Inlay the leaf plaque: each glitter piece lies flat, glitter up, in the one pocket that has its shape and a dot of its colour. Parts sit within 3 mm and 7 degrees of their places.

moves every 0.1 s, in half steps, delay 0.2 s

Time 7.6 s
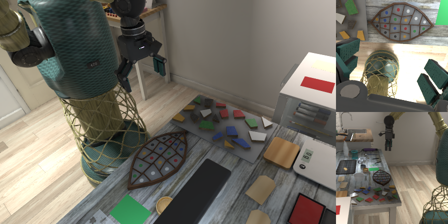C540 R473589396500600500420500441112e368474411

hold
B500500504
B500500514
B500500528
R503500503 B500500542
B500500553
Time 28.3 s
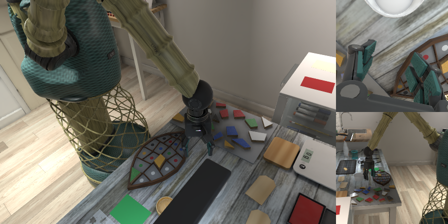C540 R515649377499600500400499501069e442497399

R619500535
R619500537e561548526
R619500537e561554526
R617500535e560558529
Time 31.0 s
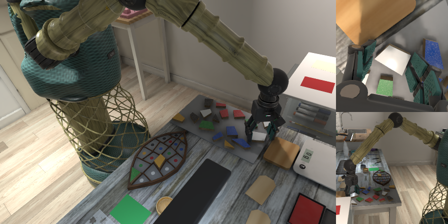C540 R571657394500600500400500502069e477528415

R500500500500500500493
R501498502
R501490502
R500482500
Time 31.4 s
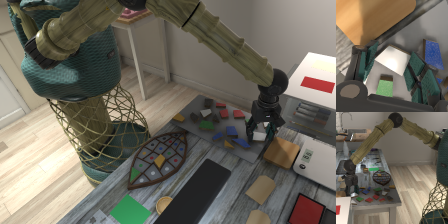C540 R571657394500600500400500502061e477528414

R498472501
R497470499
R489472497500502500500
R475476494500506500500
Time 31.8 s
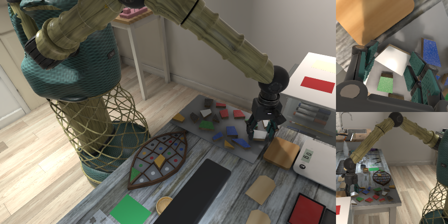C540 R571653394500600500400500502061e476525415

R451482485500510500500
R427488476500514500500
R405494468500518500500e451444478
R391496464501522502500e444444476
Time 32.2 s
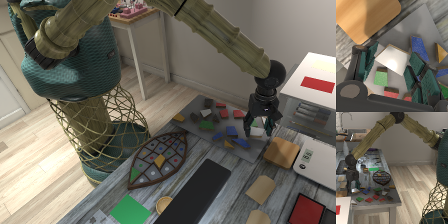C540 R566649392500600500400500506061e472519414

R384498462501522502500e443446479
R383500463501522502500e444448483
R383498463501524502500e446452484
R384498460499524503500e446456484
